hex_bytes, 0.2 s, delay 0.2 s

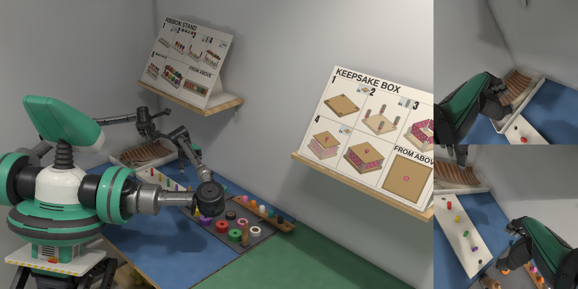R -116 1009 1704, -1 100 1, 34 0 94, 70, tips 15 4 125, 21 89 126, 4 89 126, -12 90 122, -28 92 108. L -277 985 1904, 16 97 19, 29 14 -95, 22, tips 15 -28 124, 21 -66 126, 4 -66 125, -13 -66 122, -27 -68 109. Base. Camera 1165, 0 47 88, 100 -1 0

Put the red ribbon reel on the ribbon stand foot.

800800800800800800444800800800800800800800800800800800800800800800800800800800800800C4980080080080080080080080080080080080080080080080487968A
